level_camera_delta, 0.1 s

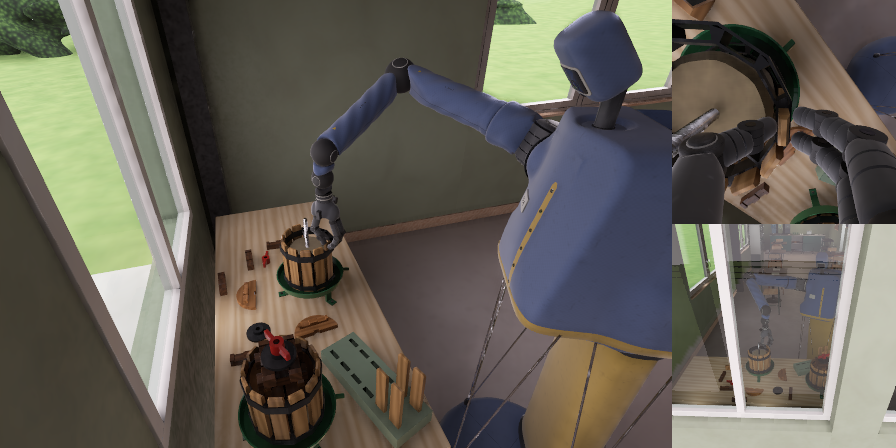R -59 823 1177, 2 100 -2, 86 -3 -52, 16, tips 0 -19 176, 15 19 178, -15 19 177. Base. Camera 1095, -2 54 84, 100 4 0

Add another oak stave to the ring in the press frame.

R500479498500499500509t500495500i500504501m500503500 B500500500
